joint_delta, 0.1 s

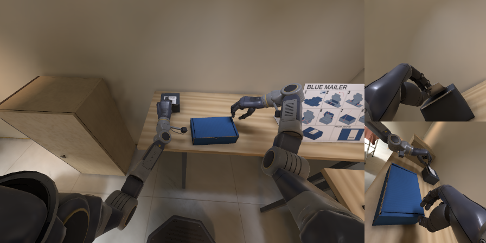R joints 12 61 7 37 45 -97 -86, 637 -186 118, 6 23 -97, 22 94 24, 20, tips 15 29 124, 23 64 125, 6 64 125, -10 40 66, -21 39 60. L joints 9 18 -23 69 -119 -26 125, 686 184 108, 89 14 -44, -44 -6 -90, 0, tips 15 -41 123, 24 -52 125, 6 -52 124, -9 -41 57, -21 -41 52. Torso joints 591. Base. Camera 113 13 630, 65 11 -75, 16 -99 0

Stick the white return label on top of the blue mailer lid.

R500501500497500501499500t500500500i500500500m500500500r500500500l500500500 L437495582582669549293501t501492497i498505498m500504498r499499499l500500500 B500500500
